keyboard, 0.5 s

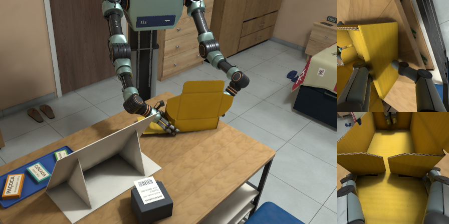R 71 932 1294, 74 61 28, 36 0 -93, 126, tips 0 -88 139, 12 76 145, -12 70 146. L 289 929 1372, -54 78 -31, 79 60 12, 2, tips 0 5 138, 12 -14 146, -12 -14 146. Base. Camera 955, 4 56 83, 100 -7 0

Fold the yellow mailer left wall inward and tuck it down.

R> thumb 0 -1 -1 index 0 3 -2 middle 0 -1 0 L> r1 x2 thumb 0 8 4 index 0 -12 7 middle 0 -13 8
